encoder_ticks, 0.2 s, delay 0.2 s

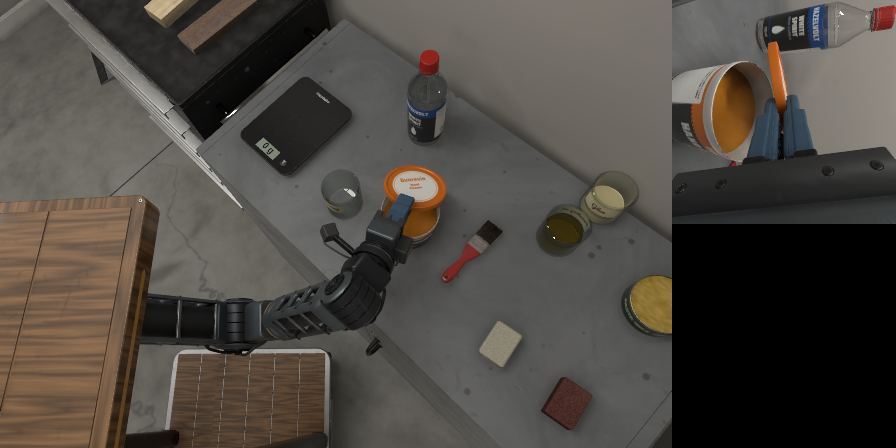R joints 79 26 9 115 53 -93 52, 520 -554 135, 84 -39 -37, 34 -14 93, 8. Torso joints 339. Camera 178 -544 932, 36 13 -92, 1 -99 -14
2951,2338,2153,3352,2655,989,2645,8,339

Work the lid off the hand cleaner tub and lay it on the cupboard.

2950,2328,2179,3369,2709,1023,2640,0,339
